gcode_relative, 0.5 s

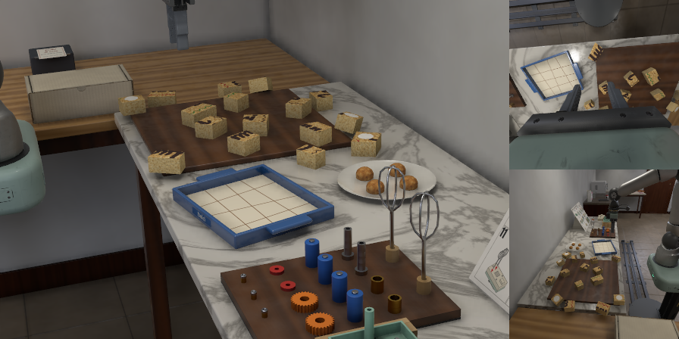R 418 -71 1072, 0 0 -100, -1 100 0, 50. Base. Camera 112 -1575 1441, 26 89 -38, 95 -30 -5

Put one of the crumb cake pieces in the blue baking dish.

G91 G1 X-9.5 Y109.7 Z-40.7 A-0.3 B0.0 C0.5 S50.3
